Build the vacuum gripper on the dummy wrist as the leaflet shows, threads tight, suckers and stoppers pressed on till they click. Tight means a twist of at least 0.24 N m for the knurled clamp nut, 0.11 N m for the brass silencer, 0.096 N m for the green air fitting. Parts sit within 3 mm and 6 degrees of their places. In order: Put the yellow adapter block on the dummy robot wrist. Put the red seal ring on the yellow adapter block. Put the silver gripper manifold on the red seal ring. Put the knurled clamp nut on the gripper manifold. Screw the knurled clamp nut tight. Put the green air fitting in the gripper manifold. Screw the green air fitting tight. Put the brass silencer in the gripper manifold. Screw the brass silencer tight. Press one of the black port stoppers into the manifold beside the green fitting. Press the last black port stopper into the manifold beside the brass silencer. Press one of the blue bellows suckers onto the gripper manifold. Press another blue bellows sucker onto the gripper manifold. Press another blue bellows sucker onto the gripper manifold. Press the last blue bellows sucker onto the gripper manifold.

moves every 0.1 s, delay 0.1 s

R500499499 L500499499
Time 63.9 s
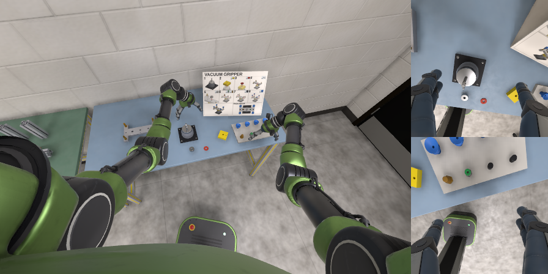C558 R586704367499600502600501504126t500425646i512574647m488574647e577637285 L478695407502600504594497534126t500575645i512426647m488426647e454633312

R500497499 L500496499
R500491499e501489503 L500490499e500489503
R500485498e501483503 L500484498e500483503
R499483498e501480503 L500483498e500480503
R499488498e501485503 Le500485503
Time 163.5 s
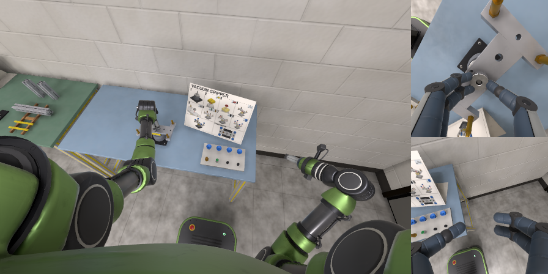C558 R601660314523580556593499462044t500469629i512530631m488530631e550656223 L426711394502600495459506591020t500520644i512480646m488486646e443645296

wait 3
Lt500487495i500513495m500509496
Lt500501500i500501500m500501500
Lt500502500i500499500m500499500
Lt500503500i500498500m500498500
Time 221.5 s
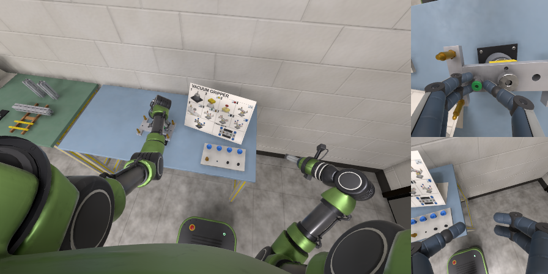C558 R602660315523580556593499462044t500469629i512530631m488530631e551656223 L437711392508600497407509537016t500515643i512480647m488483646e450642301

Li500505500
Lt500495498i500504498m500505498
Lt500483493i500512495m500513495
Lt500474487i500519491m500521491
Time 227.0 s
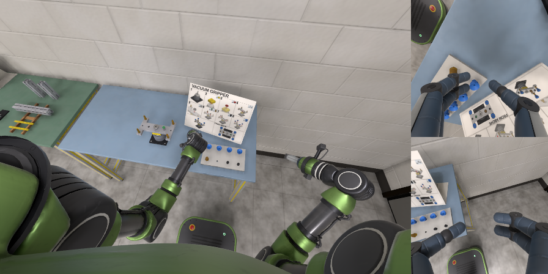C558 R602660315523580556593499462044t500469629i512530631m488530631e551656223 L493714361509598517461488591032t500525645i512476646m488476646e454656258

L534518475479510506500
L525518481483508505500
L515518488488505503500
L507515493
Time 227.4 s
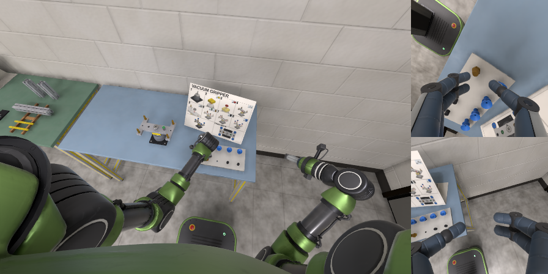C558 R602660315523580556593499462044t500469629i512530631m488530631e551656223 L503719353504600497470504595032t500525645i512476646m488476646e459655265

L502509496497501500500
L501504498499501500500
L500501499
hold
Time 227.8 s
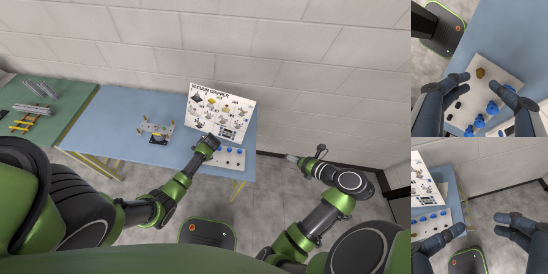C558 R602660315523580556593499462044t500469629i512530631m488530631e551656223 L505723351502600491472509596032t500525645i512476646m488476646e461655267

hold
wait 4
L498500500
hold
hold
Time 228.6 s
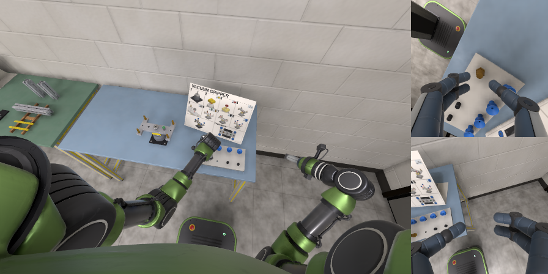C558 R602660315523580556593499462044t500469629i512530631m488530631e551656223 L505723352502600491473509596032t500525645i512476646m488476646e461654268

L500499499
hold
L500500499
L499508499
L499516499
L499522499
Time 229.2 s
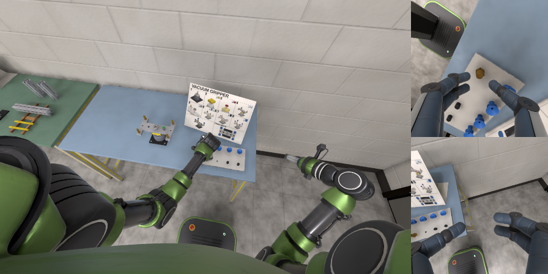C558 R602660315523580556593499462044t500469629i512530631m488530631e551656223 L505724352502600491473509596032t500525645i512476646m488476646e461654268

L499523499
L499522499
L499519499
L499513499
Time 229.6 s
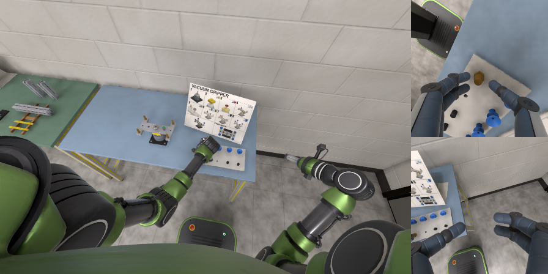C558 R602660315523580556593499462044t500469629i512530631m488530631e551656223 L504731352502600491473509596032t500525645i512476646m488476646e462654269

hold
hold
L500500499t500496500i500503500m500503500
Lt500495500i500504500m500504500
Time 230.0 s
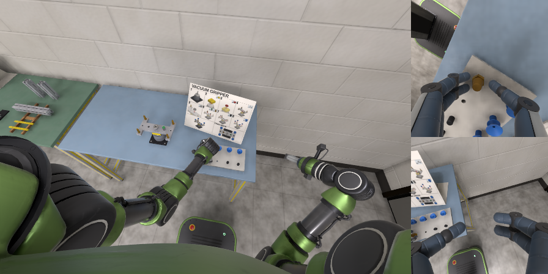C558 R602660315523580556593499462044t500469629i512530631m488530631e551656223 L504734352502600491473509596032t500525645i512476646m488476646e462654270

Lm500504500
Lt500495500i500504500m500504500
Lt500495500i500504500m500504500
Lt500495500i500504500m500504500
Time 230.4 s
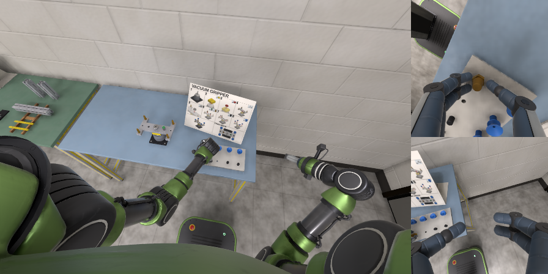C558 R602660315523580556593499462044t500469629i512530631m488530631e551656223 L504734352502600491473509596023t500520645i512480646m488480646e462654270

Lt500495500i500504500m500504500
Lt500495500i500504500m500504500
Lt500501500i500504500m500504500
Li500504500m500504500
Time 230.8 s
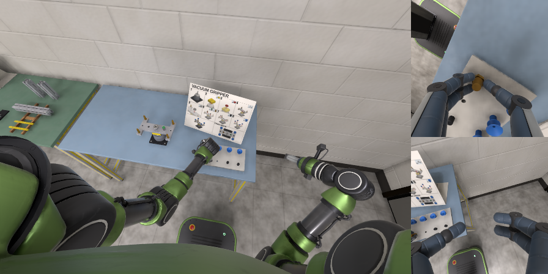C558 R602660315523580556593499462044t500469629i512530631m488530631e551656223 L504734352502600492473509596014t500515646i512484646m488484646e462654270

Lt500501500i500505500m500505500
Li500505500m500505500
Li500505500m500505500
Lt500497499i500501499m500502499
Lt500493497i500504498m500504498
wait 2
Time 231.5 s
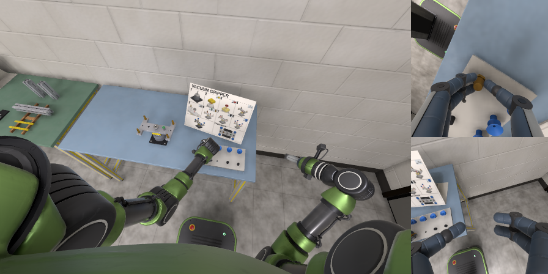C558 R602660315523580556593499462044t500469629i512530631m488530631e551656223 L505734352502600491473509596011t500515645i512487647m488487647e462654270

Lt500496499i500505498m500505498
Lt500496499i500506498m500506498
Lt500495499i500507498m500507498
hold
Lt500493498i500508497m500508497
hold
L499495500t500491497i500510496m500510496
L499484500t500490496i500509496m500509496
L494474502501499500500
L485467506502495499500
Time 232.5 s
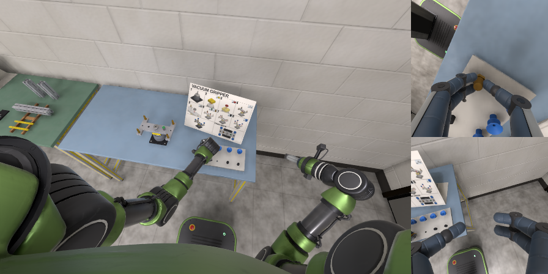C558 R602660315523580556593499462044t500469629i512530631m488530631e551656223 L504734352502600491473509596009t500514645i512487647m488488647e462654269

L472466511503492499500
L460466518504488498500
L452468523506487497500
L448470524508486496500
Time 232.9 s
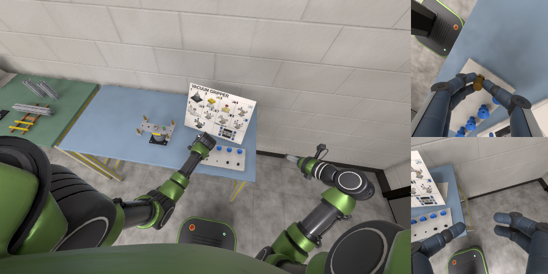C558 R602660315523580556593499462044t500469629i512530631m488530631e551656223 L498723355504600495466506594009t500513645i512487647m488487647e459655267

L451473522509488496500
L459477518509490497500
L470484512507493498500
L483490507505495499500
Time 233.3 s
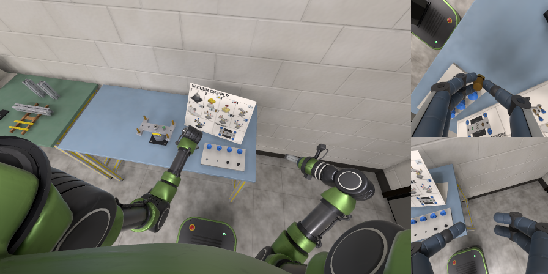C558 R602660315523580556593499462044t500469629i512530631m488530631e551656223 L483714363509600504454501589009t500513645i512487647m488487647e455656264

L492495503
hold
hold
hold
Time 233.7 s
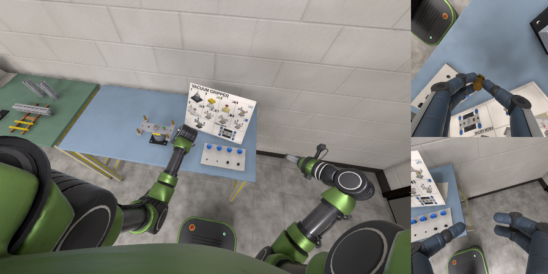C558 R602660315523580556593499462044t500469629i512530631m488530631e551656223 L478712365510599509450497586009t500513645i512487647m488487647e454656263

B503497500
B512489500
B523477501
B532468501
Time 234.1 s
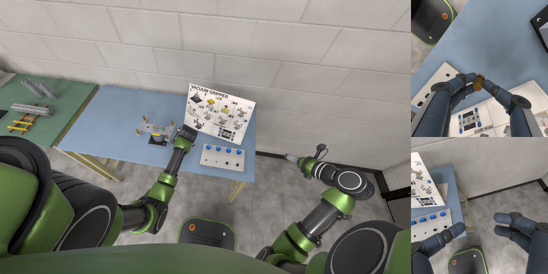C558 R603659316524579556593499462044t500469629i512530631m488530631e552656224 L480711366510599509450497586009t500513645i512487647m488487647e455656264

B536464501
B535466500
B528473500
B516484501
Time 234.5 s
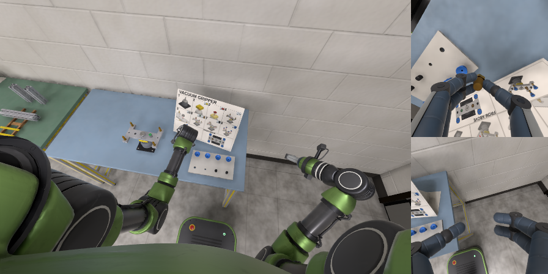C558 R601661314523580556593500462044t500469629i512530631m488530631e547656221 L477712364509599508450497586009t500513645i512487647m488487647e450656260

hold
hold
hold
hold
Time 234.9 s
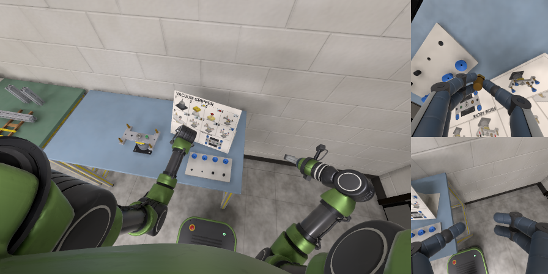C558 R601659314524579556593499462044t500469629i512530631m488530631e551656223 L478711364510599509450497586009t500513645i512487647m488487647e454656262

hold
hold
hold
hold
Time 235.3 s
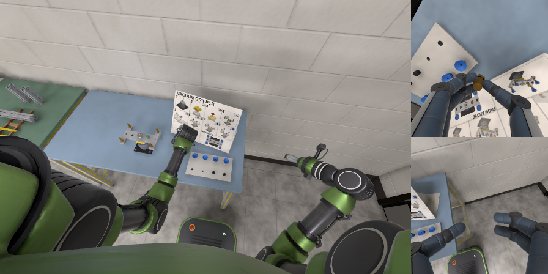C558 R602660315523580556593499462044t500469629i512530631m488530631e550656223 L478712365509599508450497586009t500513645i512487647m488487647e453656262

hold
hold
hold
hold
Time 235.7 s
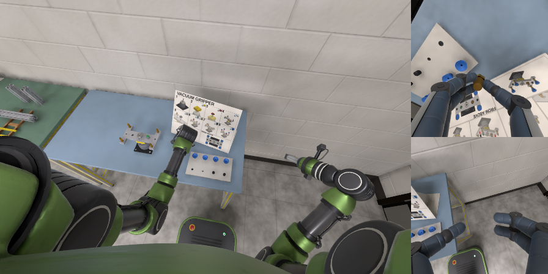C558 R602660315523579556593499462044t500469629i512530631m488530631e551656224 L479711365510599509450497586009t500513645i512487647m488487647e455656263

hold
L497500504498491500500
L491499508497481499500
L486499513495470498500
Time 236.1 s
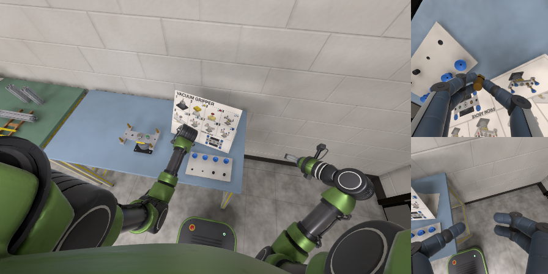C558 R602660315523580556593499462044t500469629i512530631m488530631e551656223 L478712365509599508446498584009t500513645i512487647m488487647e454656263

L482499517494462498500
L480500520493457498500
L480499522493455498500
L480499522494454498500
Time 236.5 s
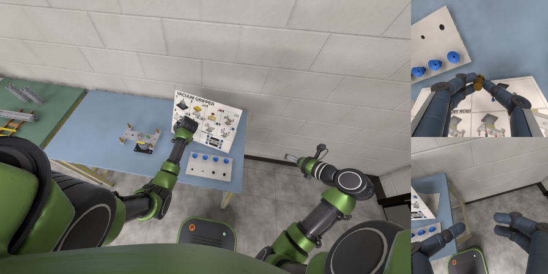C558 R602660315523580556593499462044t500469629i512530631m488530631e551656223 L473712371509599505417505556009t500513645i512487647m488487647e457654274

L480498521495454499500
L479498520496454499500
L479497520497454499500
L479497520497454498500
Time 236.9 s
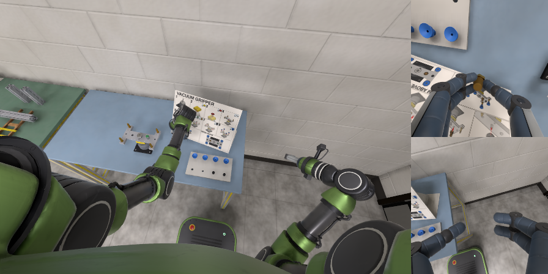C558 R602660315523580556593499462044t500469629i512530631m488530631e551656223 L467712378509599504401509508009t500513645i512487647m488487647e459648288

L479497519498454498500
L479497519498454498500
L479496518498454499500
L479495518499454499500
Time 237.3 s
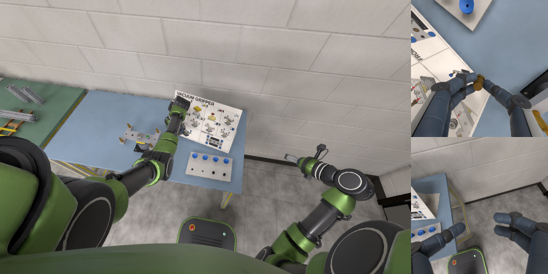C558 R602660315523580556593499462044t500469629i512530631m488530631e551656223 L460712384509599507410511459009t500513645i512487647m488487647e458641302

L479494516499454499500
L479493515500454499500
L479492514500454499500
L478491513500454499500
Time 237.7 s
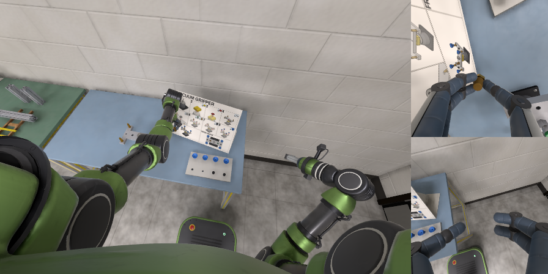C558 R602660314523580556593499462044t500469629i512530631m488530631e551656223 L454710390506599510441511420009t500513645i512487647m488487647e455632314

L478490512500454499500
L478489511501454499500
L478488509501453499500
L478487508501453499500
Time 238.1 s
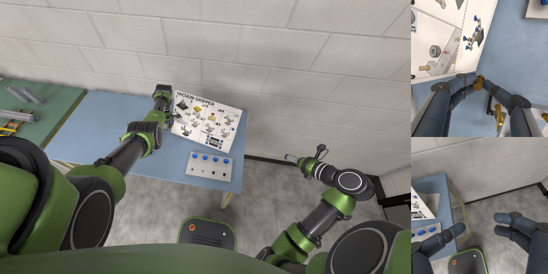C558 R602660314523580556593499462044t500469629i512530631m488530631e551656223 L447707394501599512488512402009t500513645i512487647m488487647e450623322

L477486506500454499500
L476487505500454499500
L475487504500454499500
L474488502500454499500
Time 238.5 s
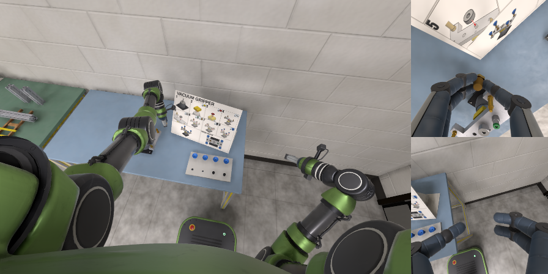C558 R602660314523580556593499462044t500469629i512530631m488530631e551656223 L440704397495599512538513408009t500513645i512487647m488487647e444620324

L473489501500454499500
L472491498499454499500
L472492497499454499500
L472494495500454499500
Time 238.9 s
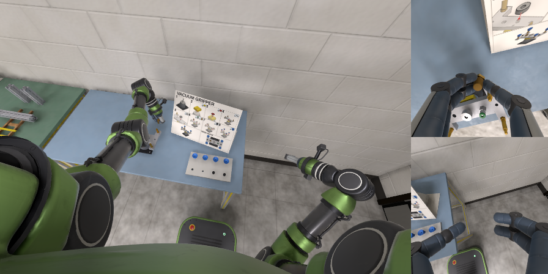C558 R602660314523580556593499462044t500469629i512530631m488530631e551656223 L431701398491599508578512438009t500513645i512487647m488487647e438622322

L471494493500454499500
L471495491500453499500
L471496490500453499500
L471497490500454499500
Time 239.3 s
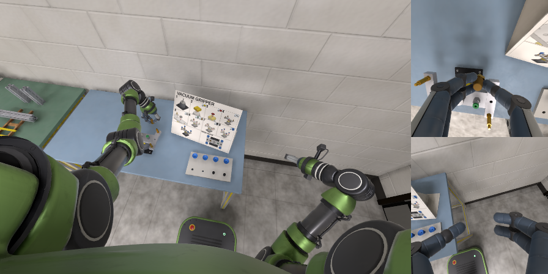C558 R602660314523580556593499462044t500469629i512530631m488530631e551656223 L423699397490599503597511478009t500513645i512487647m488487647e433628316

L471497489500454500500
L471497488500454500500
L471497488501454500500
L472498487501454500500
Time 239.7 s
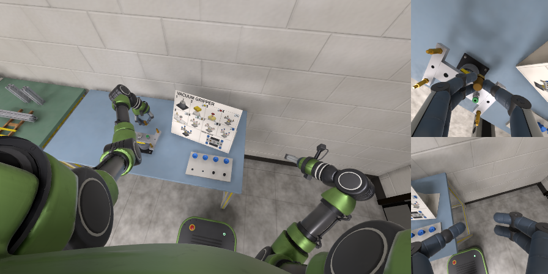C558 R602660315523580556593499462044t500469629i512530631m488530631e551656223 L412699393490599496593510534009t500513645i512487647m488487647e430634309

L472498486501454500500
L473498486500454500500
L473499486500454500500
L474500486501454500500
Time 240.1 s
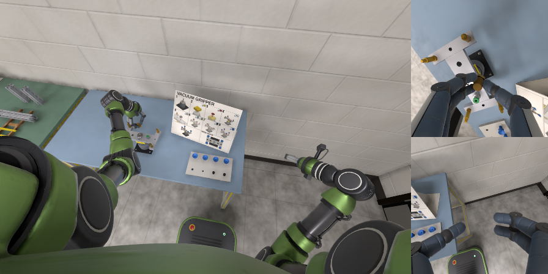C558 R602660315523580556593499462044t500469629i512530631m488530631e551656223 L403698389494599492565510575009t500513645i512487647m488487647e429639301

L475501485501454501500
L477502485501454501500
L480504486501455500500
L483507488501459500500
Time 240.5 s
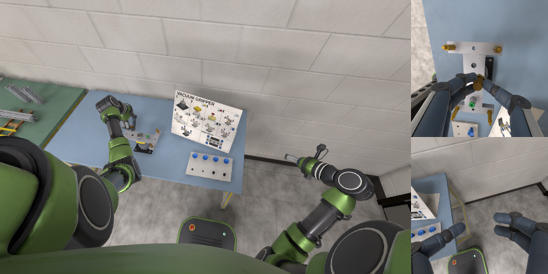C558 R602660315523580556593499462044t500469629i512530631m488530631e551656223 L395699385498600490520510597009t500513645i512487647m488487647e429643295

L488510491501466500500
L492514494501477501500
L496516496501487501500
L499513497
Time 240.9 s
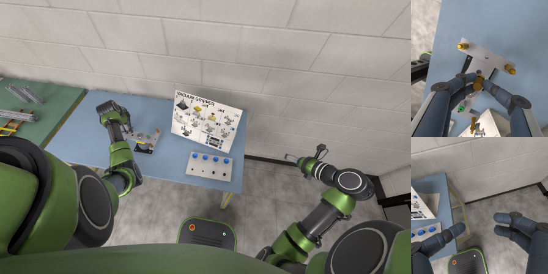C558 R602660315523580556593499462044t500469629i512530631m488530631e551656223 L391703383502600491485509598009t500513645i512487647m488487647e430645292

L500507498500498500500
hold
hold
hold
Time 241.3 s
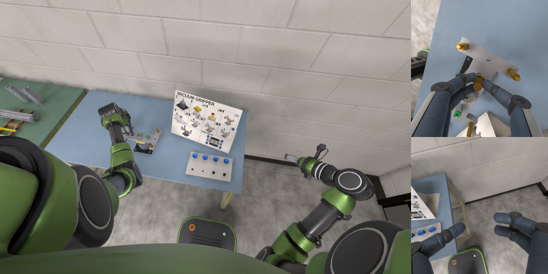C558 R602660315523580556593499462044t500469629i512530631m488530631e551656223 L391706382502600491481509598009t500513645i512487647m488487647e430645292

hold
hold
L501498499
L502498498
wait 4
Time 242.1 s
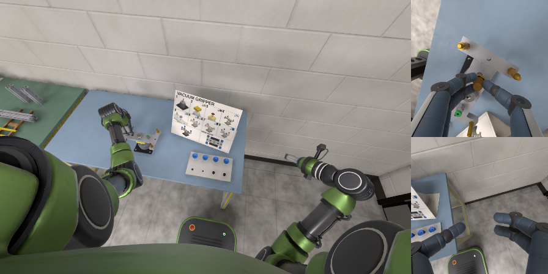C558 R602660315523580556593499462044t500469629i512530631m488530631e551656223 L391705382502600491482509598009t500513645i512487647m488487647e431645291

L501501498500500502500
L501504498500500503500
L501506498
L501506498
L500507498
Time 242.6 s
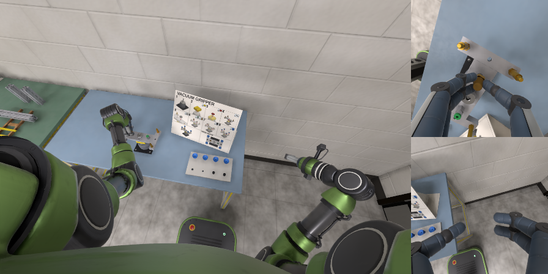C558 R602660315523580556593499462044t500469629i512530631m488530631e551656223 L391707382499600491481509598009t500513645i512487647m488487647e431645291

L500507499
L500505499
hold
hold
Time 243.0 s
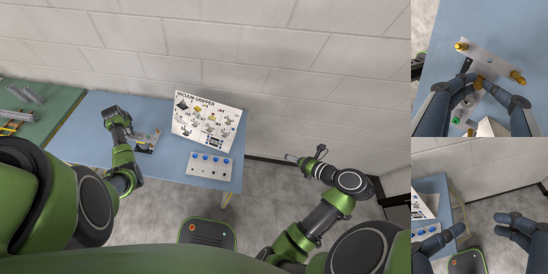C558 R602660315523580556593499462044t500469629i512530631m488530631e551656223 L391709382499600491481508598009t500513645i512487647m488488646e431645291

hold
L501501499500510500500
L502501499500522500500
L502501498500540500500
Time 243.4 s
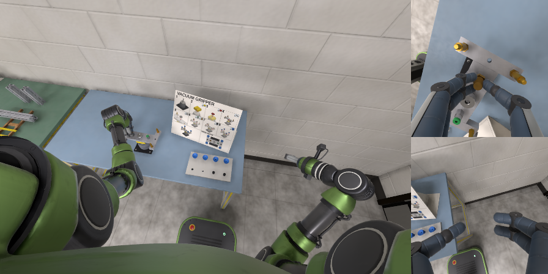C558 R602660315523580556593499462044t500469629i512530631m488530631e551656223 L391709382499600491486509599009t500513645i512487647m488488646e431645291

L502501498500553500500
L502501498501563499500
L502501497501567499500
L502501497501569499500
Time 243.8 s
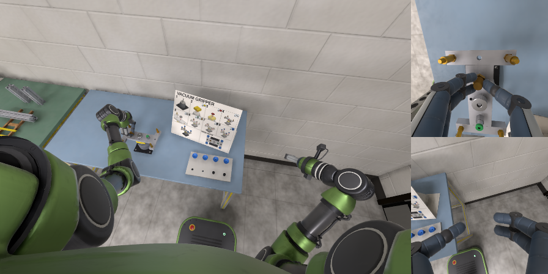C558 R602660315523580556593499462044t500469629i512530631m488530631e551656223 L391709382494600492540510591009t500513645i512487647m488488646e428644293

L501501497501569499500
L501501497500569499500
L501501497500569499500
L500501498500569499500
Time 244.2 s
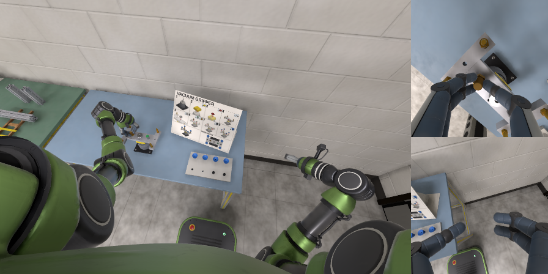C558 R602660315523580556593499462044t500469629i512530631m488530631e551656223 L391709381490599499591510540009t500513645i512487647m488488646e423638299

L500501498500569499500
L499501498499569499500
L499501498499567499500
L499501498499558499500
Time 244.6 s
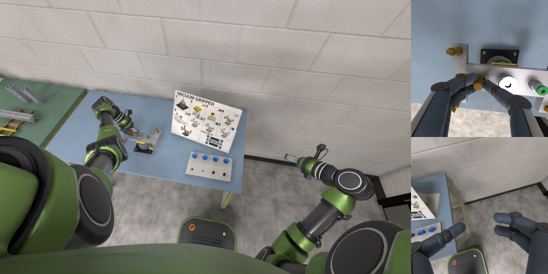C558 R602660315523579556593499462044t500469629i512530631m488530631e551656224 L391709381492599506594510467009t500514644i512488647m488488646e418629309

L500501498499547499500
L500501499499530499500
hold
hold
